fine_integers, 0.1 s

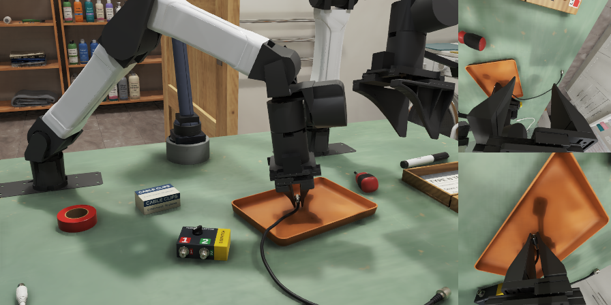R 312 121 17, 13 13 -98, 43 89 18, 10. L 407 278 162, 26 -19 -95, 96 -2 27, 70. Camera 956 -243 384, -88 32 -35, 34 94 1
31241,12089,1718,6862,29542,2409,1012,40710,27813,16199,20337,19457,791,6958

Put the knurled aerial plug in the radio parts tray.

31422,12452,1821,6891,29477,2655,2512,40730,27804,16211,20352,19443,779,6958
